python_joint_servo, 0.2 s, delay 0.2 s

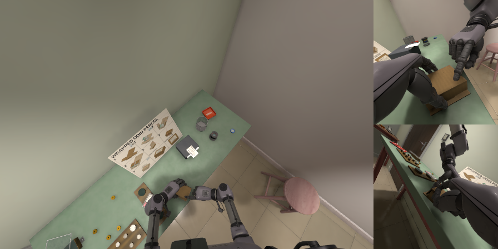R joints -27 -2 82 70 -69 -119, 127 -48 870, 6 45 -89, 13 88 45, 0, tips 33 78 94, 26 110 122, 5 40 64, -11 38 58, -27 36 55. L joints -33 -10 93 53 -49 -70, 165 39 884, -9 -40 -91, -80 58 -17, 77, tips 13 0 126, 25 -93 126, 5 -91 125, -15 -90 122, -36 -85 110. Torso joints 744. Base. Camera 219 -6 1834, 40 -4 -91, -9 -100 0
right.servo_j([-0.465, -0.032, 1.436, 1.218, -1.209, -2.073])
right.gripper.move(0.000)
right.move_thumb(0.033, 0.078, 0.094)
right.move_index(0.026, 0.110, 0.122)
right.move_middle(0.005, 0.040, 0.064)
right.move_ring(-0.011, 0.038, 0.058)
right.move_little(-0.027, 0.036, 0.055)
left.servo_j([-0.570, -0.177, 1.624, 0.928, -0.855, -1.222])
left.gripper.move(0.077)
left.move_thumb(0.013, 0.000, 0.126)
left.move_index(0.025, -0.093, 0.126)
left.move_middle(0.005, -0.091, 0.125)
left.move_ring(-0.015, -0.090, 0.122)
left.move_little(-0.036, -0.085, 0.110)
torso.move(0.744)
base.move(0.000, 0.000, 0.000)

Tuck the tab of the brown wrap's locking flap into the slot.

right.servo_j([-0.446, -0.034, 1.392, 1.214, -1.188, -2.093])
right.move_thumb(0.033, 0.078, 0.095)
right.move_index(0.026, 0.102, 0.124)
left.servo_j([-0.571, -0.177, 1.628, 0.919, -0.859, -1.217])
left.gripper.move(0.062)
left.move_thumb(0.015, -0.020, 0.126)
left.move_index(0.024, -0.077, 0.126)
left.move_middle(0.005, -0.085, 0.125)
left.move_ring(-0.015, -0.088, 0.122)
left.move_little(-0.036, -0.087, 0.109)
